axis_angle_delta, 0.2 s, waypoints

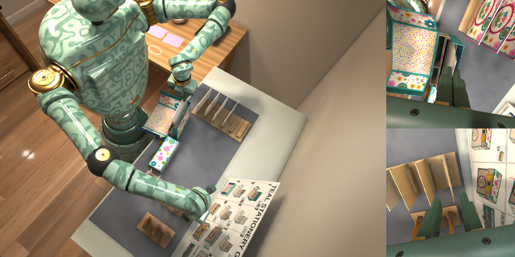R 638 -269 960, -3 1 -100, 100 0 -3, 28. L 356 97 1018, 7 5 -100, 98 18 7, 0. Base. Camera 667 -402 1875, -20 41 -89, 83 55 7

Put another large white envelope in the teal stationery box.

right position: 0.0 0.1 0.0
left position: 0.3 -0.1 -1.6; rotation: 0.03 -0.98 0.19 0.2
base: 0.0 0.1 0.0
